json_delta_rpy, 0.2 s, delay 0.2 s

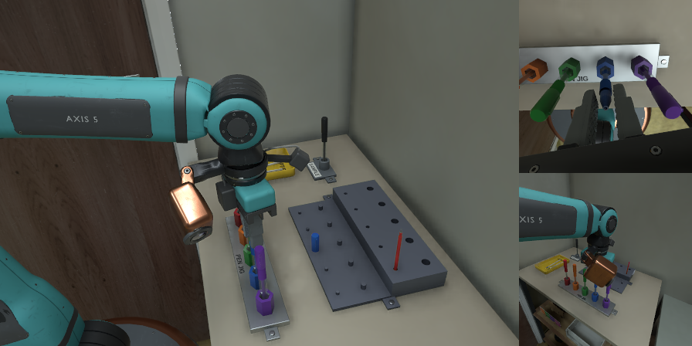R 423 -57 131, 0 0 -100, 20 -98 0, 19. Camera 363 -569 597, 13 82 -56, 97 -21 -8

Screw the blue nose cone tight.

{"arm": {"position": {"x": -0.6, "y": 0.0, "z": 0.0}, "grip": 0.23}}
